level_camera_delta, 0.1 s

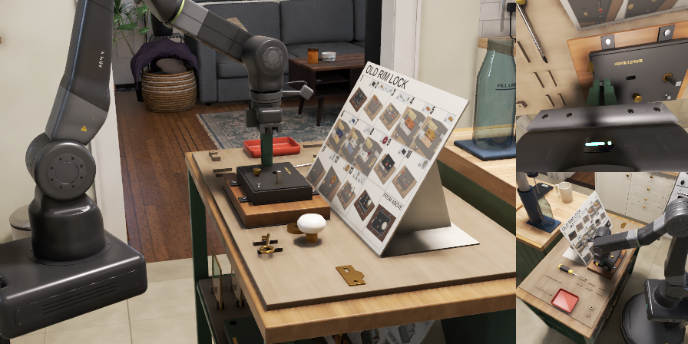R 9 456 1464, 0 100 0, 17 0 -98, 7. Base. Camera 542, -1 31 95, 100 2 0

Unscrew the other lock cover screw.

R501499500499444499493 B500500500
